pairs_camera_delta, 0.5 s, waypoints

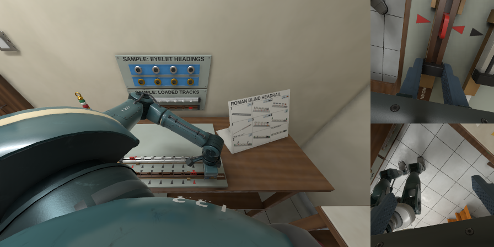R 405 167 3, 0 74 68, 77 43 -47, 110. L 98 228 571, 0 73 69, -1 -69 73, 28. Base. Head 40 43. Camera 614, 0 -73 -68

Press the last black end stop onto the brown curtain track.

L: position x=+0 y=+9 z=+9 rotation rx=+0.1 ry=+0.0 rz=-0.1 grip=-11 | base forward=+0 left=+0 turn_left=+0.0 | head pan=-0.1 tilt=+0.0
